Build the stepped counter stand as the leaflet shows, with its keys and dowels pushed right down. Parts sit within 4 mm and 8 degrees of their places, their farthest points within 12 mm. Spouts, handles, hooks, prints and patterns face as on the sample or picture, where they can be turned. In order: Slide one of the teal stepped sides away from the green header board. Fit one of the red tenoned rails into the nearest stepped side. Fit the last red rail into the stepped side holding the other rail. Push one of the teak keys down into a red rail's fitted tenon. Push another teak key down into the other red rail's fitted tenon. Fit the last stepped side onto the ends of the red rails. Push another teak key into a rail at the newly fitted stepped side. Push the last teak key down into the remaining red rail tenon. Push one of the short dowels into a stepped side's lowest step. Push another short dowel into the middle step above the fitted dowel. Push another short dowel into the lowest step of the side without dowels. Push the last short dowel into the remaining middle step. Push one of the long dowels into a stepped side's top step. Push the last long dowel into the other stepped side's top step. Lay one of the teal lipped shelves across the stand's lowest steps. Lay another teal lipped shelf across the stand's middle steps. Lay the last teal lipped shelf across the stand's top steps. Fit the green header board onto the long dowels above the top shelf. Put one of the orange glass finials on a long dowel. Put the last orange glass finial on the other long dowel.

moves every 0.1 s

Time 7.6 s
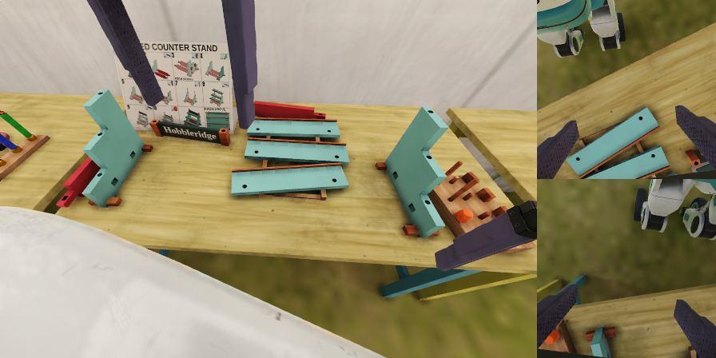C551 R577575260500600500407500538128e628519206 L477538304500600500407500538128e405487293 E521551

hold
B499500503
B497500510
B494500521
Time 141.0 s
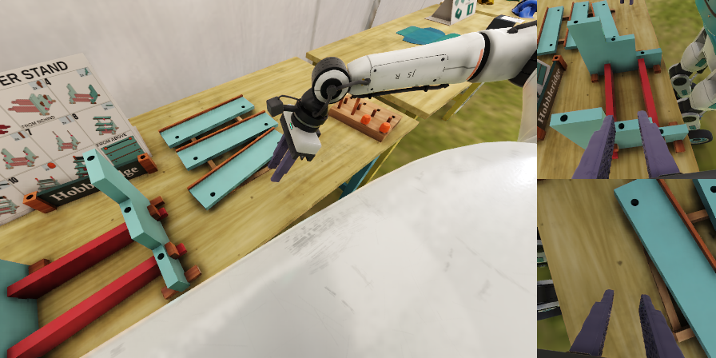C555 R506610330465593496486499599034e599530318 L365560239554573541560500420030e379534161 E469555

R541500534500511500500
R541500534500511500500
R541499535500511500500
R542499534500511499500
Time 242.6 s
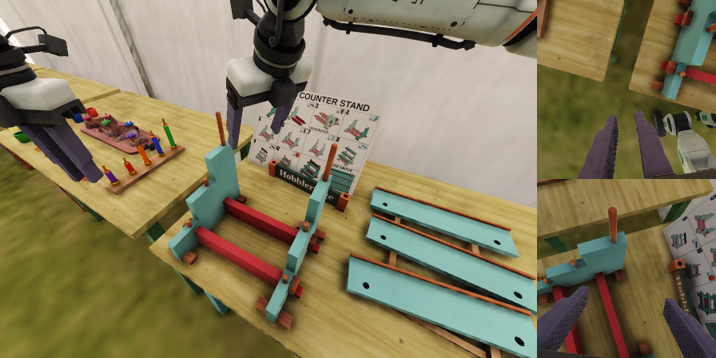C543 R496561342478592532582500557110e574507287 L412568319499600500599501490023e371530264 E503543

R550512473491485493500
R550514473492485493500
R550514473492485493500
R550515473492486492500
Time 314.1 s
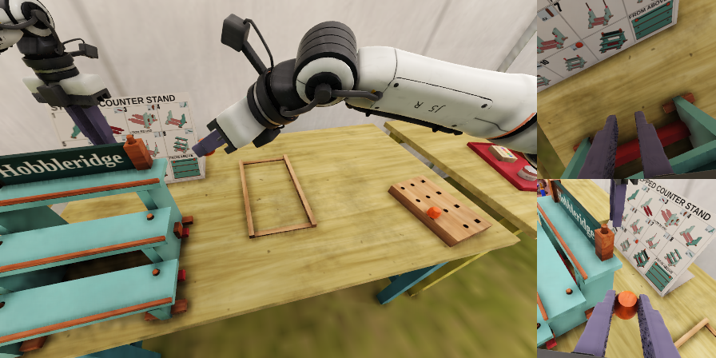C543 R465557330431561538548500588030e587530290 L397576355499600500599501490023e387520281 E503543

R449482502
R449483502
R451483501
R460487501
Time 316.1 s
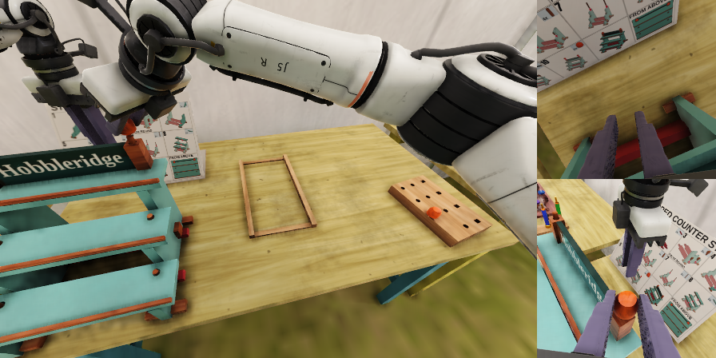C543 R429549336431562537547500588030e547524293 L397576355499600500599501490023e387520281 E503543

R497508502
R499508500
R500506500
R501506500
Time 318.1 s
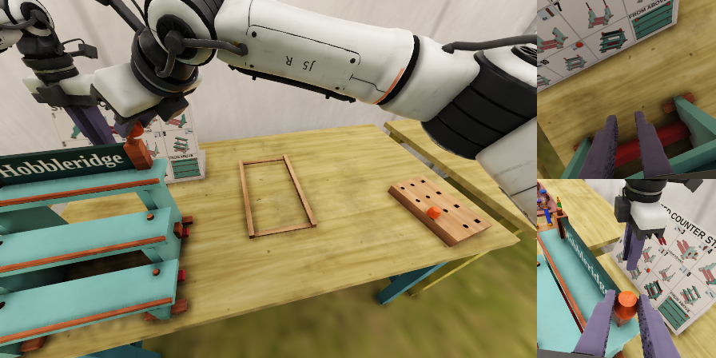C543 R434548334431562538548500588030e554522294 L397576355499600500599501490023e387520281 E503543

R480502511
R486504508
R492506504
R497507502
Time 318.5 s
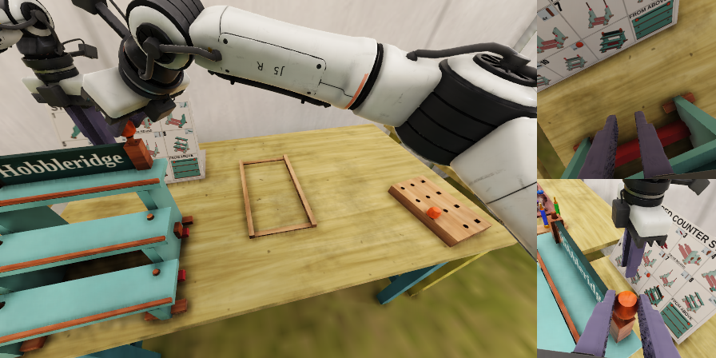C543 R428550337431561538548500588030e547524293 L397576355499600500599501490023e387520281 E503543

R499508501
R500505500
hold
hold
R501499500
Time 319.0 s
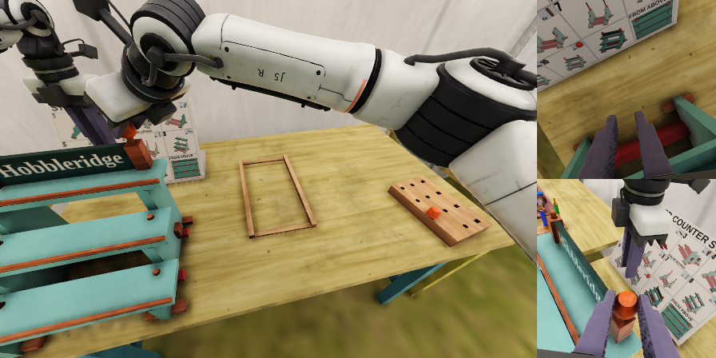C543 R428551337430561538548500588030e547525294 L397576355499600500599501490023e387520281 E503543

R504493499500500500500
R512490494
R521493489500500500500
R522497489
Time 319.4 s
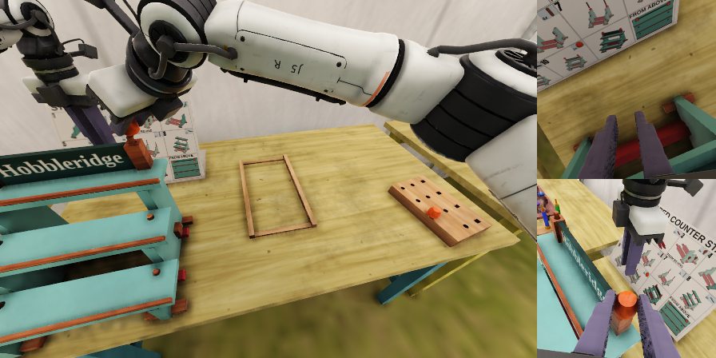C543 R433548334430560538548499588030e553523294 L397576355499600500599501490023e387520281 E503543

R518498491
R510499494
hold
hold
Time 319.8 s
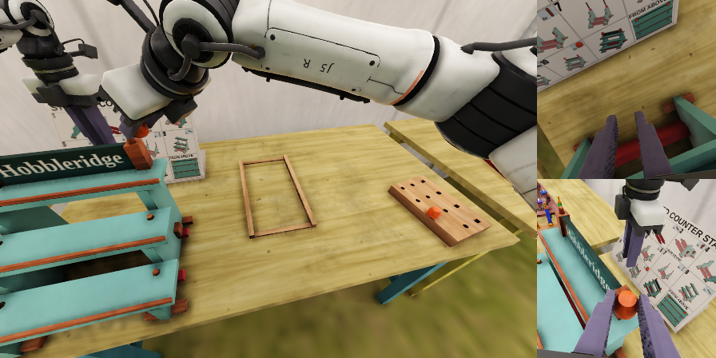C543 R438548332430561538548500588030e558522294 L397576355499600500599501490023e387520281 E503543

hold
hold
R492501504
R484501508
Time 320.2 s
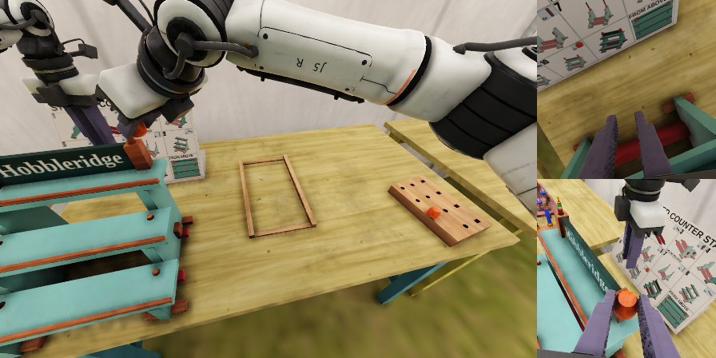C543 R436548333430561538548500588030e556523294 L397576355499600500599501490023e387520281 E503543

R479502510
R480503510500500500500
R486504508
R492506504
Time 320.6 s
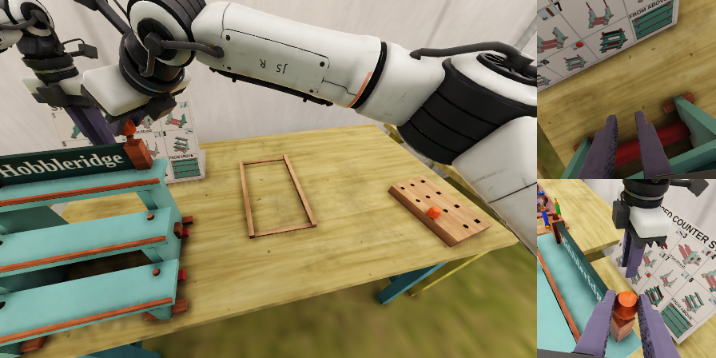C543 R429549337431561538547500588030e547524293 L397576355499600500599501490023e387520281 E503543

R497508502
R499508501
R500505500
hold
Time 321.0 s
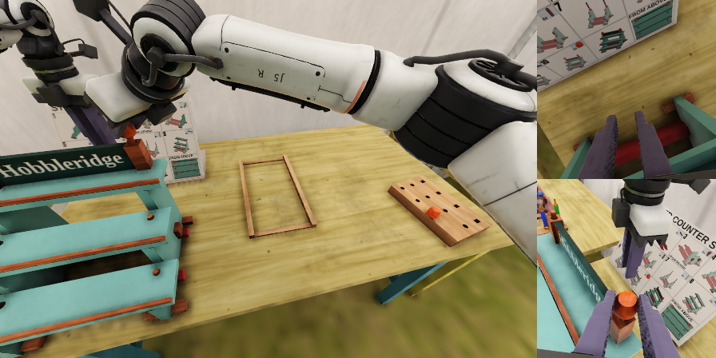C543 R428551337430560538548500588030e547525294 L397576355499600500599501490023e387520281 E503543

hold
R502499500
R504493499500500500500
R512491494
R520494489500500500500
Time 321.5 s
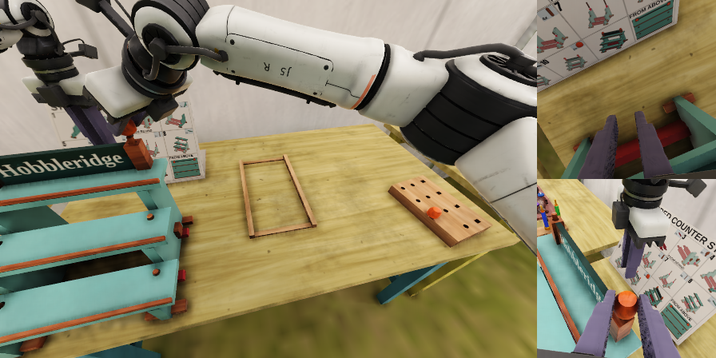C543 R431549336430560538548500588030e550524294 L397576355499600500599501490023e387520281 E503543

R522496489
R518498491499500499500
R510499494
hold
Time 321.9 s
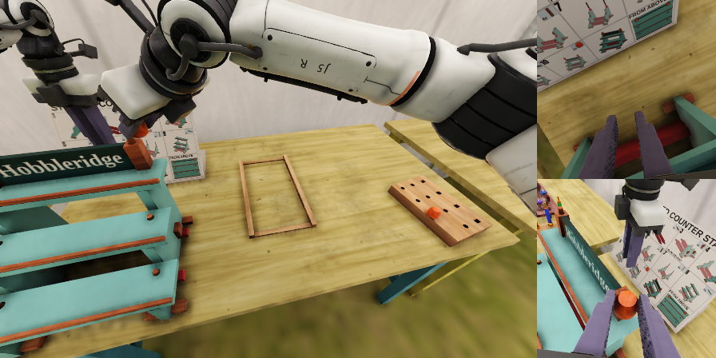C543 R438548332430561538548500588030e557523294 L397576355499600500599501490023e387520281 E503543

hold
R500500500
R499500501
R493501503
R485502506
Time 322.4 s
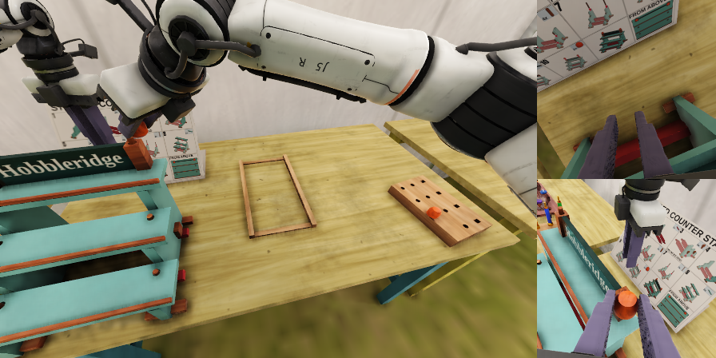C543 R437548332430561538548500588030e556523294 L397576355499600500599501490023e387520281 E503543

R480502508
R480502509
R486504507
R493506504
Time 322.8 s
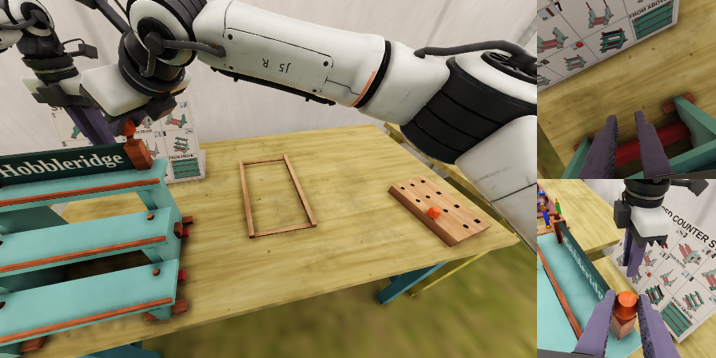C543 R429549336431562538548500588030e548524293 L397576355499600500599501490023e387520281 E503543

R498508501
R500508500
R500505500
hold
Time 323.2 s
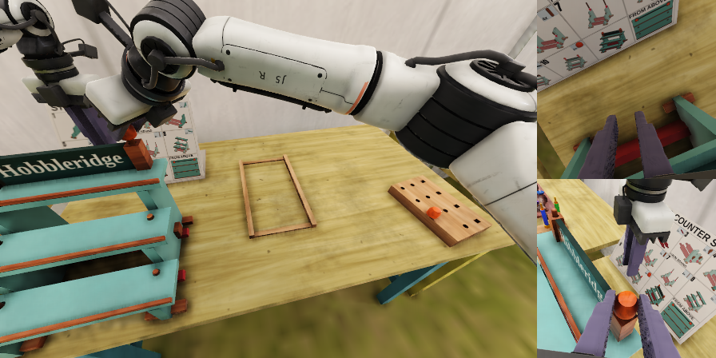C543 R429552336430561538548500588030e547525294 L397576355499600500599501490023e387520281 E503543

hold
R500506501
R500510501
R500513502
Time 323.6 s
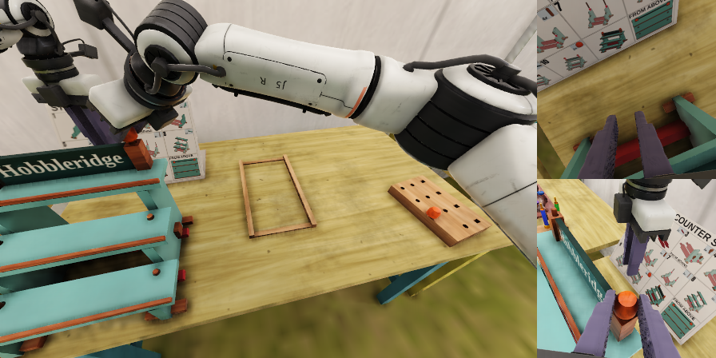C543 R428553336430560538548500588030e548526294 L397576355499600500599501490023e387520281 E503543

R500514502
R501512501
R501509501
hold
hold
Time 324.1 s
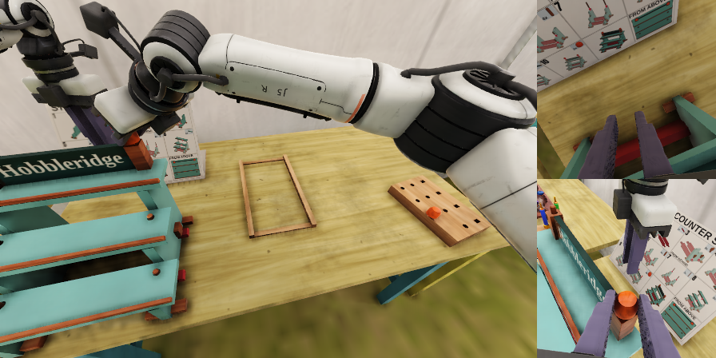C543 R428555337429560538548500588030e548527294 L397576355499600500599501490023e387520282 E503543

R500504500
R500501500499500498512
R500500500
hold
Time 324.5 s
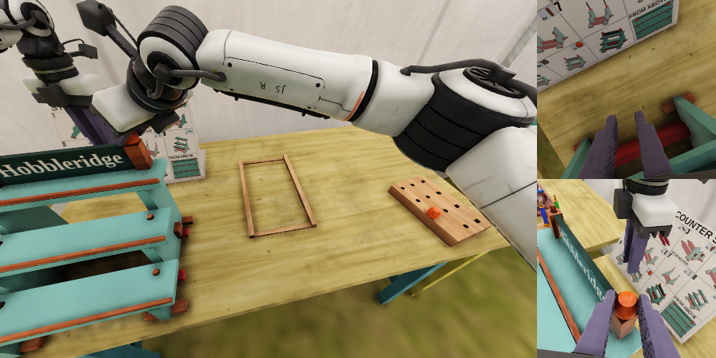C543 R428555336430561538548500588030e548527294 L397576355499600500599501490023e387520281 E503543

hold
hold
hold
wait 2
R500488500
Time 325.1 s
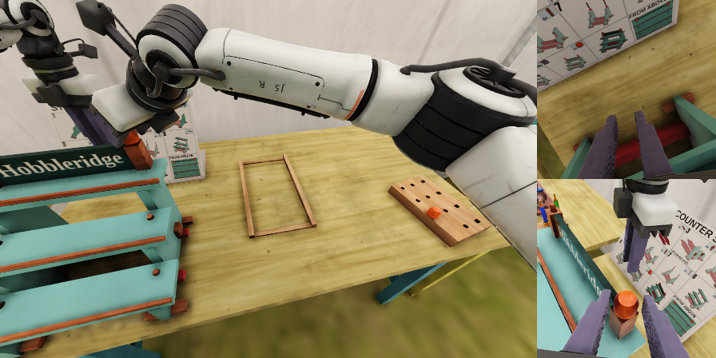C543 R429555336430561538548500588042e547526294 L397576355499600500599501490023e387520281 E503543

R501478500
R505477499
R512484498500501499506
R527492497499502498500
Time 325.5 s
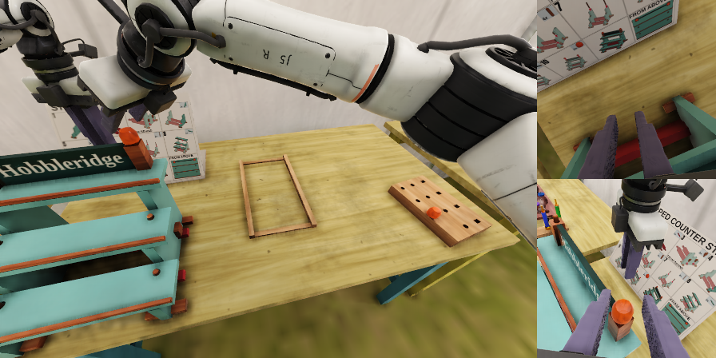C543 R431546336431562538548500588042e549522293 L397576355499600500599501490023e387520281 E503543

R541499495498502497500
R550504495498502497500
R553507495499502497500e548499498
R554509495498502497500e549501495
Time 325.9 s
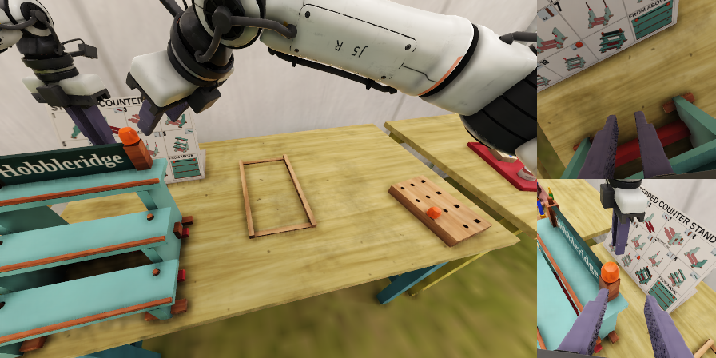C543 R451547333435565539551499586048e567521293 L397576355499600500599501490023e387520281 E503543

R554510496498502497500
R553511496498503497500
R553512497498503497500
R553513498497503496500
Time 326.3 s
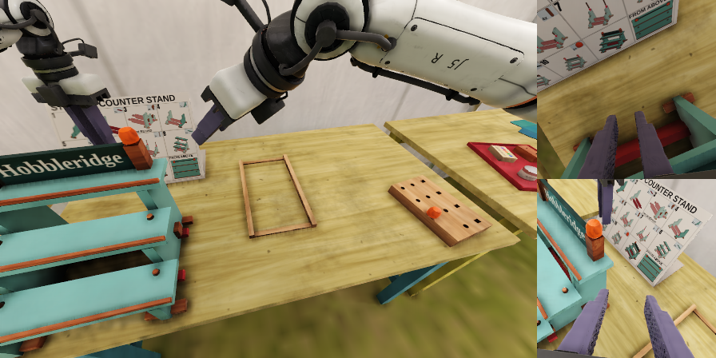C543 R475551331439568541555499584048e587523289 L397576355499600500599501490023e387520281 E503543

R553514499497502496500
R553515499497502496500
R553516499497503496500e537507478
R552516500497504496500
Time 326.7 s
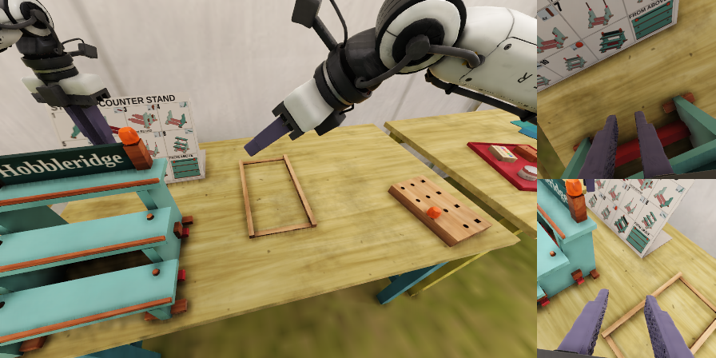C543 R498557330444573540558500581048e604528280 L397576355499600500599501490023e387520281 E503543

R552517501497504496500
R552518502497503496500
R551519502497503496500
R551519503497504496500
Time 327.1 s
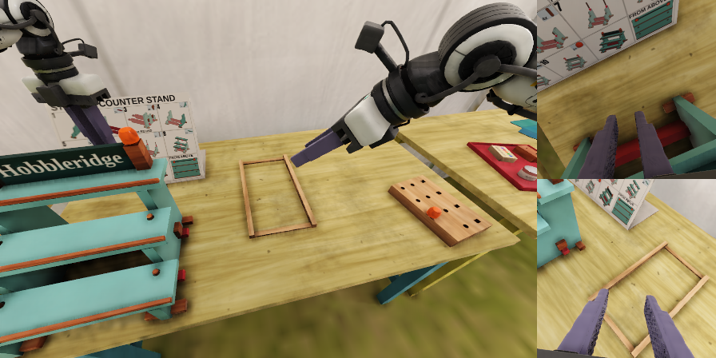C543 R521565331450577540562500578048e618533268 L397576355499600500599501490023e387520281 E503543

R551520503496505495500
R550521504496505495500e517503476
R550522505496505495500 Le500497498
R550522505496505495500
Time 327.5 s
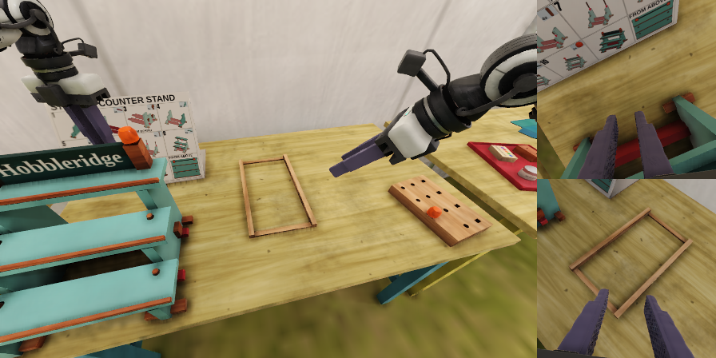C543 R543574332458582539568500573048e626535257 L397576355499600500599501490023e387520281 E503543

R550524505495505495500
R550525505495505494500
R549524505495506494500
R549524505494507494500
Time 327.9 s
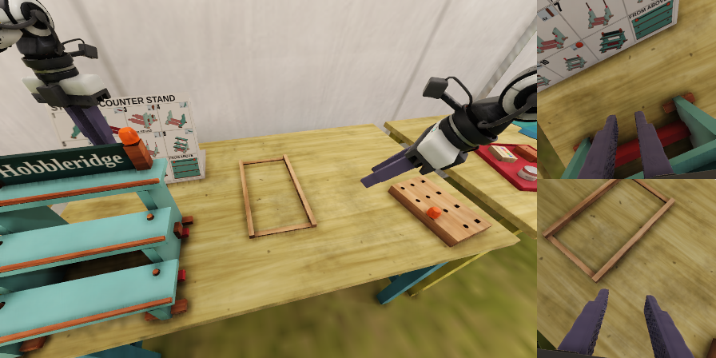C543 R565585334468588535573500568048e630538249 L397576355499600500599501490023e387520281 E503543

R549525506494507494500
R549526505494507494500
R549525504493507494500
R550523503493507494500
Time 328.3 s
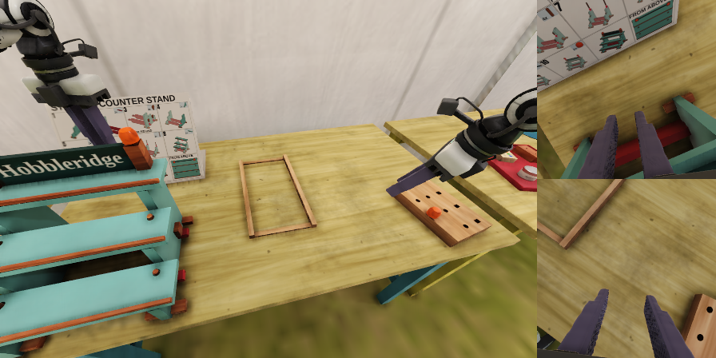C543 R587596335478593529580500560048e631540247 L397576355499600500599501490023e387520281 E503543

R550522503493507494500
R551521501494507495500
R550520500495506496500e501499500
R551519500496504497500
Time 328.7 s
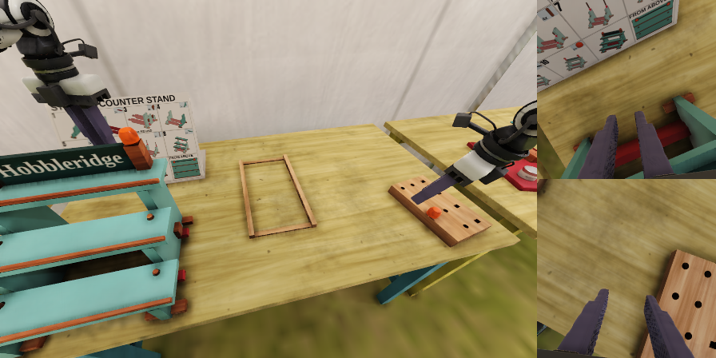C543 R609605335487597521586500552048e631541247 L397576355499600500599501490023e387520281 E503543

R548517502497503498500
R538516501498502498500
R526511502
R513505501
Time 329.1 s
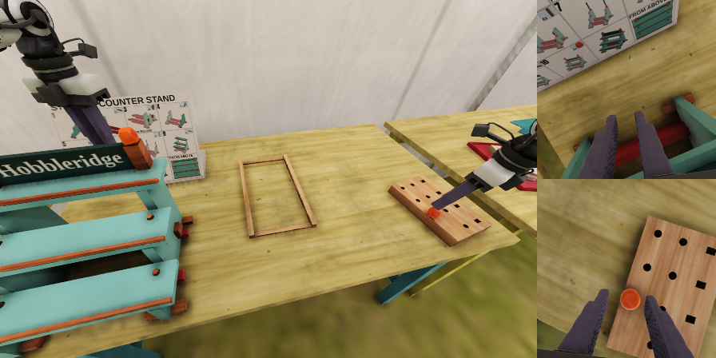C543 R626612336489598518587501549048e630542249 L397576355499600500599501490023e387519281 E503543

R504501501
hold
hold
hold
hold
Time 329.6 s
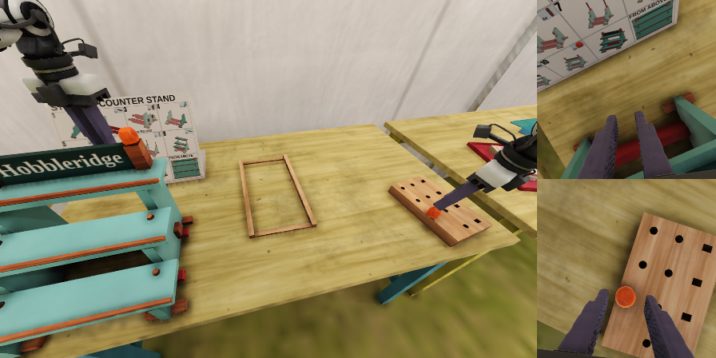C543 R627612336490598518587500549048e630543249 L397576355499600500599501490023e387519281 E503543

R500507500
R500515500
R499523500
R499525500
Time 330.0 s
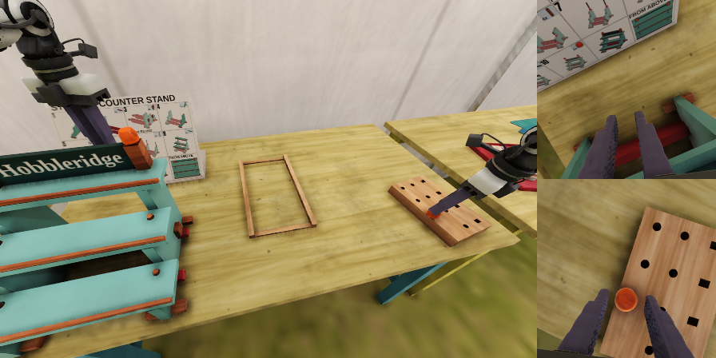C543 R627619336490598518587500549048e630544249 L397576355499600500599501490023e387519281 E503543

R500521500
R500515500
R500508500
hold
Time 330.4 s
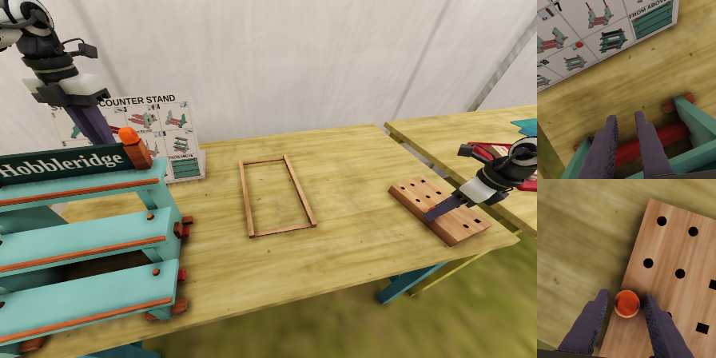C543 R627625336490598518587500549048e629546250 L397576355499600500599501490023e387519281 E503543

hold
R500500500500500500476
hold
hold
hold
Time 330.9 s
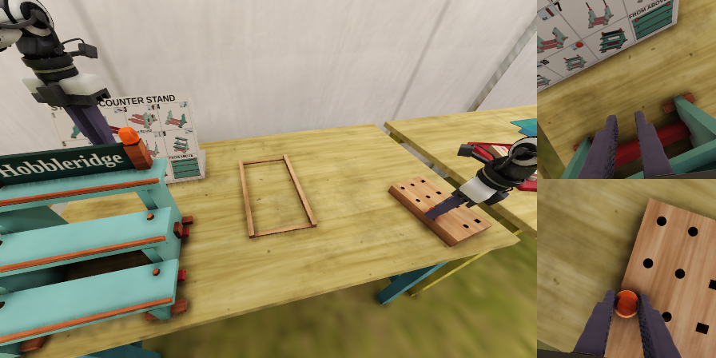C543 R627625336490598518587500549030e629547250 L397576355499600500599501490023e387519281 E503543

hold
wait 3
R500488500 L509494499
R500475499 L519486499
R500461498 L529478499
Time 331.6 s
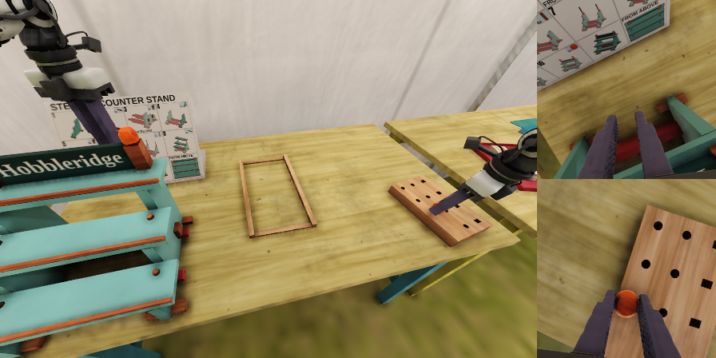C543 R627618336490598518587500549030e630545249 L403572354499600500599501490023e388518281 E503543

R499452497500501500500 L536473498
R498446498 L540470498
R497446497499501500500 L541470498
R497446496499502500500 L541471498
